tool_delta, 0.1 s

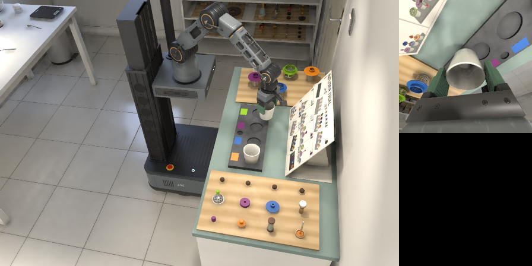R 226 1132 1196, 0 100 0, -75 0 -66, 71. Base. Camera 1268, -6 73 68, 100 8 0

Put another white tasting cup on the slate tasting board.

R514548507500501503495 B500500500
